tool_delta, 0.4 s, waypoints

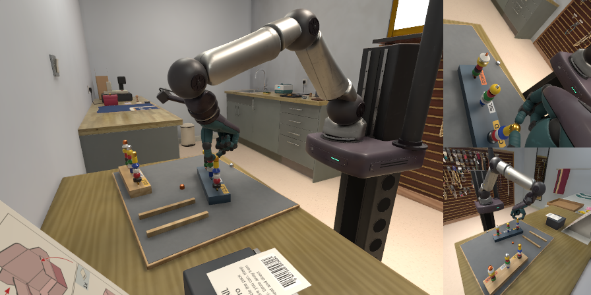R -16 213 579, 0 100 0, 55 0 83, 5, tips 18 32 107, 18 59 109, 6 45 63, -10 42 56, -22 42 51. Base. Camera 334, -1 30 96, 100 2 0

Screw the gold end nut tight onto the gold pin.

R502502500500500413508t499495500i499507499m500498509r500498508l501498506 B500500500
